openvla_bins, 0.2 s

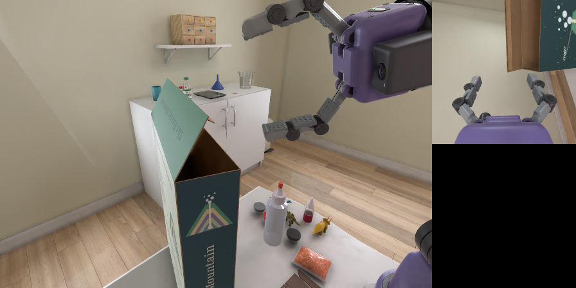R 33 -48 194, -96 23 18, 29 81 51, 82. Camera 439, 0 -90 -43

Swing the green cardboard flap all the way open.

128 128 127 127 128 128 255
